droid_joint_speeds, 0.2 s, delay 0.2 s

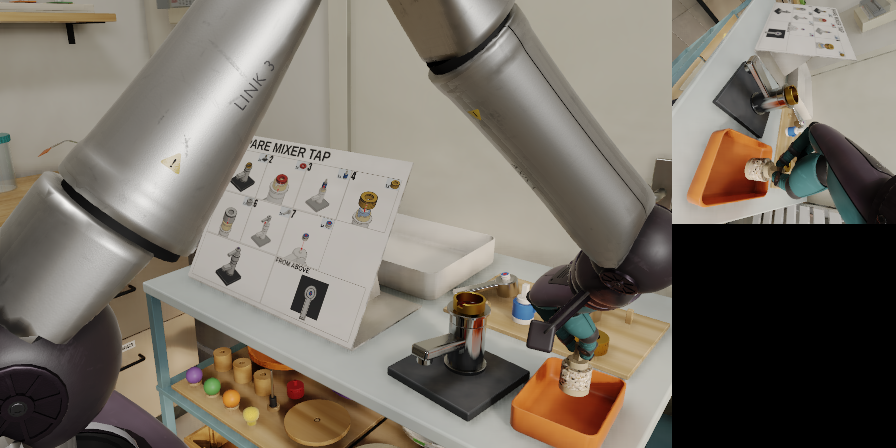R joints 23 42 -11 95 77 51 -164, 598 -164 103, 48 -16 -86, 38 92 4, 1, tips 15 32 125, 17 51 126, 7 45 64, -10 42 58, -22 41 52. Torso joints 680. Base. Camera -39 -345 462, 71 62 -32, 66 -75 -1

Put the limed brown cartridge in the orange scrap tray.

[0.04, 0.13, 0.05, -0.03, 0.06, -0.03, -0.10, 1.00, 0.000, 0.000, 0.000, -0.004, 0.011, 0.006, 0.000, 0.000, 0.000, 0.000, 0.000, 0.000, 0.000, 0.000, 0.000, 0.000, 0.000, 0.000, 0.00]
